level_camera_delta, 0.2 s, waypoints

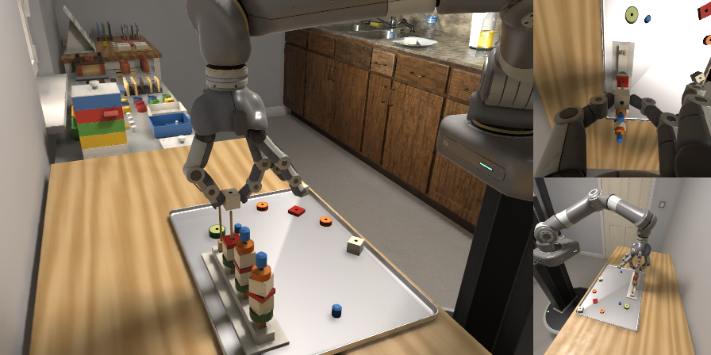R -57 325 617, 0 100 0, 93 0 37, 21, tips 0 -24 176, 30 110 169, 0 21 178, -30 108 169. Base. Camera 519, 0 44 90, 100 -1 0

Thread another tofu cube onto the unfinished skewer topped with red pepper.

R499513503500500500485t500503499i500506495m500495499r500500500 B500500500
